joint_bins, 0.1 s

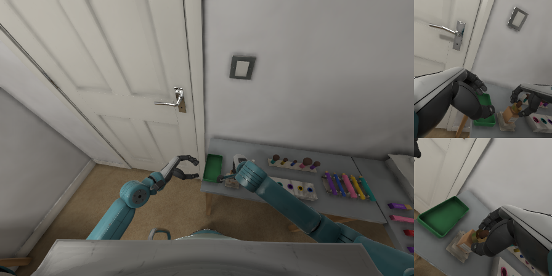R joints 15 24 -48 119 -8 -88 60, 387 -122 108, 0 0 -100, 99 -15 0, 36, tips 15 21 125, 21 72 126, 4 73 126. L joints -12 19 -18 120 44 -35 38, 367 50 172, 8 -88 -47, -100 -9 0, 38, tips 15 -21 124, 21 -73 125, 4 -74 125. Torso joints 387. Base. Camera 119 1 677, 63 1 -78, 1 -100 0

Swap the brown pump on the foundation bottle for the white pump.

128 128 128 128 128 128 128 93 128 129 128 128 127 128 128 127 128 128 128 128 128 128 128 128 101 128 128 128 128 128 128 128 128 128 128 128 128 128
